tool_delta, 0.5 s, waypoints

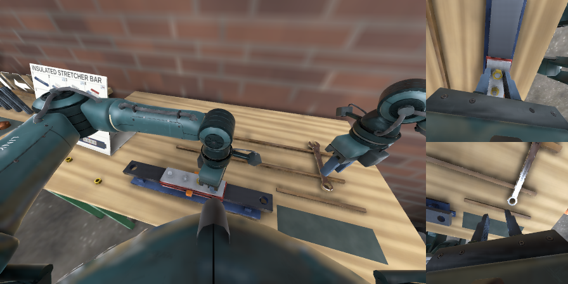R 330 334 220, 0 100 0, 97 0 25, 34. L 8 384 204, 0 100 0, -36 0 -93, 28. Base. Head 0 46. Camera 461, 0 72 70, 100 0 0

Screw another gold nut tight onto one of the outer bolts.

R500500500500500500500 L500500500500499378500 B500500500
